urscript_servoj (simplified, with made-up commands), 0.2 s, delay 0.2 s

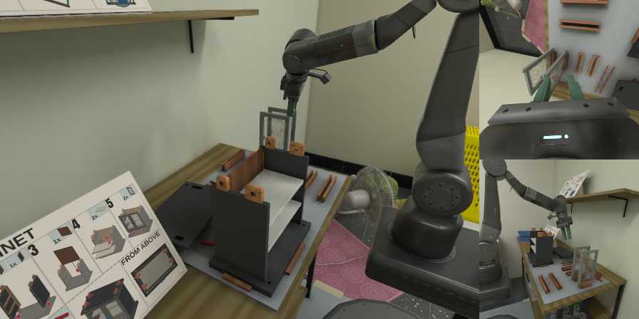R joints 0 16 91 -20 63 -2, 508 -133 302, 18 -31 -93, -13 93 -33, 34. Torso joints 439. Base. Camera 179 752 614, 46 -75 -48, -86 -51 -2
servoj([0.0087, 0.2866, 1.5912, -0.3525, 1.0982, -0.0393])
rq_move(175)
set_torso([0.439])
set_base([0.000, 0.000, 0.0000])

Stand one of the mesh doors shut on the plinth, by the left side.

servoj([0.1803, 0.5330, 1.1518, -0.0837, 1.4019, -0.1969])
